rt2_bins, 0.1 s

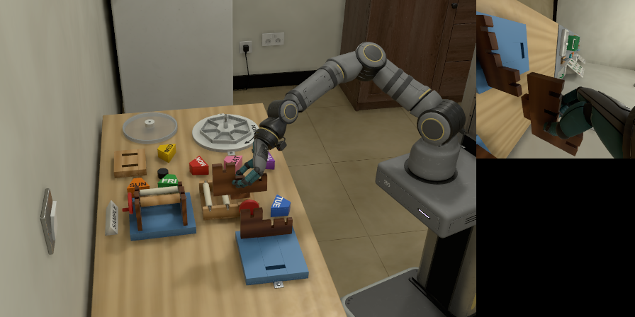R 642 -96 981, 73 -25 -63, 32 95 -1, 9, tips 13 27 105, 20 49 105, 6 49 106. Base. Camera 1210 994 1887, -38 -73 -56, -89 46 0

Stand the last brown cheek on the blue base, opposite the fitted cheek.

0 126 145 121 127 128 128 255 128 128 128 128 128 128 128 128 128 128 128 128
